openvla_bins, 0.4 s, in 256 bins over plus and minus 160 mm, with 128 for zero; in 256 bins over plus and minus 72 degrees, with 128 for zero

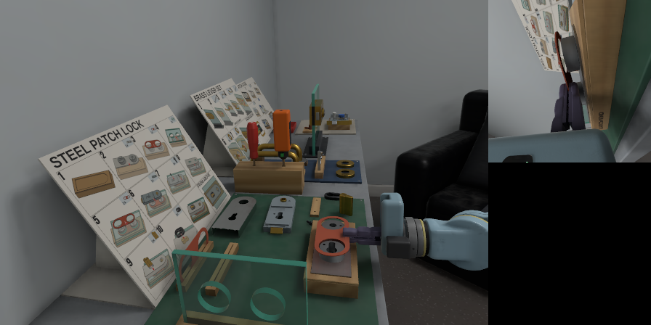R 193 133 622, -96 3 29, 13 94 32, 0. Base. Camera 403, -8 -94 -34

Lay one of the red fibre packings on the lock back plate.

128 132 129 128 128 128 0 128 128 128
